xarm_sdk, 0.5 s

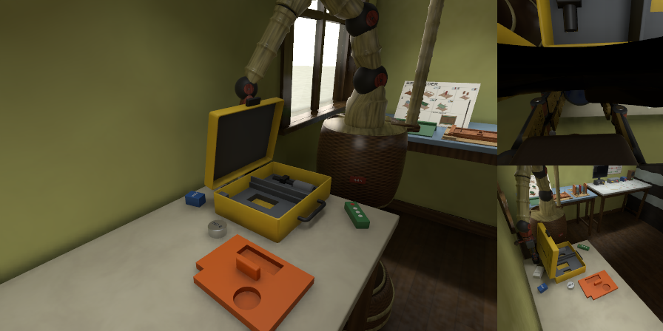R 357 -402 71, 1 5 -100, 94 -33 0, 55. Base. Camera 1261 -68 454, -86 -33 -38, -35 94 -2
arm.set_servo_cartesian([357.4, -402.2, 71.1, -179.8, -3.1, 70.9])
arm.set_gripper_position(351)
base.move(0.0, 0.0, 0.0)

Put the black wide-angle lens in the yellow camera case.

arm.set_servo_cartesian([356.5, -406.8, 79.1, -179.8, -1.5, 70.9])
arm.set_gripper_position(298)
